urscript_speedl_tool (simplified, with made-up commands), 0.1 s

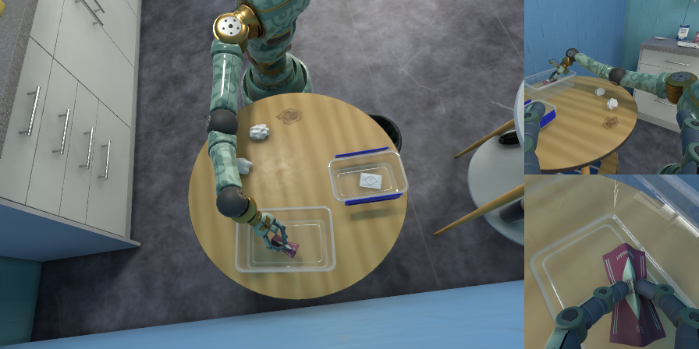R -65 745 133, 60 71 -36, -52 0 -86, 4, tips 0 6 95, 0 21 97. L 227 492 671, -84 12 -53, -54 1 84, 83, tips 0 50 96, 0 -49 97. Camera 800, -15 92 37, 99 16 0

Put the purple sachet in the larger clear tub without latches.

right: speedl(in_tool([-0.067, 0.012, 0.087, 0.00, 0.00, 0.00]), a=5)
right: rq_move(255)
right: set_thumb([0.000, 0.000, 0.000])
right: set_index([0.000, 0.000, 0.000])
left: speedl(in_tool([0.000, 0.000, 0.000, 0.00, 0.00, 0.00]), a=5)
left: rq_move(0)
left: set_thumb([0.000, 0.000, 0.000])
left: set_index([0.000, 0.000, 0.000])
